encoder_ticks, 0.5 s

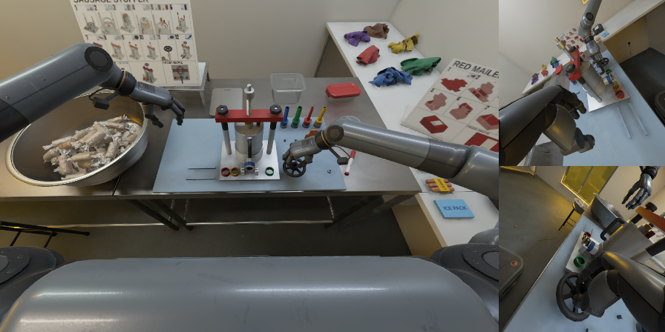R joints 40 72 -61 112 99 -45 -48, 480 -181 71, 0 0 -100, 12 99 0, 18, tips 16 30 123, 25 63 125, 6 65 123, -13 40 61. L joints 42 79 -40 106 111 -63 -43, 549 258 233, 0 0 -100, -31 95 0, 42, tips 17 -17 123, 26 -77 124, 6 -76 124, -13 -41 66. Torso joints 774. Base. Head 0 58. Camera 119 -1 654, 52 0 -85, -1 -100 0
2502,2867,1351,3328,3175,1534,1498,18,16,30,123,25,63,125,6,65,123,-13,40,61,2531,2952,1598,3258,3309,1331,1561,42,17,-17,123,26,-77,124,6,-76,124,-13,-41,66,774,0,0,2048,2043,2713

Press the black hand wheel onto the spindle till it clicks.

2613,2927,1405,3453,3211,1462,1658,3,20,54,113,24,47,119,6,56,119,-13,41,58,2531,2953,1598,3259,3309,1331,1561,42,17,-18,123,27,-77,124,6,-76,124,-13,-41,66,774,0,0,2048,2043,2713
